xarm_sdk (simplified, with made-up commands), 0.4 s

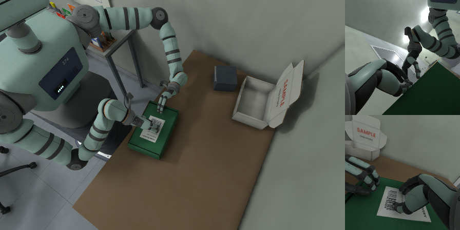R 486 10 864, 26 42 -87, 94 -31 13, 31, tips 12 20 104, 18 63 105, 3 63 105. L 486 83 868, 2 -86 -50, -1 50 -86, 12, tips 13 -29 103, 18 -53 105, 3 -54 105. Base. Camera 672 -227 1574, -16 40 -90, 92 40 1
right.set_servo_cartesian([485.6, 10.4, 864.2, 171.6, -28.6, 75.6])
right.set_gripper_position(329)
right.move_thumb(12.1, 19.6, 103.8)
right.move_index(18.0, 63.4, 105.3)
right.move_middle(3.3, 63.5, 105.0)
left.set_servo_cartesian([486.0, 83.0, 867.9, -120.2, 0.0, -178.6])
left.set_gripper_position(128)
left.move_thumb(13.1, -28.8, 103.2)
left.move_index(18.1, -53.2, 105.0)
left.move_middle(3.1, -53.8, 105.0)
base.move(0.0, 0.0, 0.0)

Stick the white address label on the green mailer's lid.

right.set_servo_cartesian([487.2, 38.8, 875.9, 171.6, -28.7, 75.6])
right.set_gripper_position(450)
right.move_thumb(16.1, 7.6, 105.8)
right.move_index(17.3, 63.0, 105.3)
right.move_middle(3.3, 63.4, 105.2)
left.set_servo_cartesian([487.8, 83.6, 882.1, -120.1, -0.1, -178.6])
left.set_gripper_position(264)
left.move_thumb(11.2, -15.4, 105.4)
left.move_index(18.0, -53.0, 105.0)
left.move_middle(3.1, -53.9, 105.0)
base.move(-0.1, 0.0, 0.0)
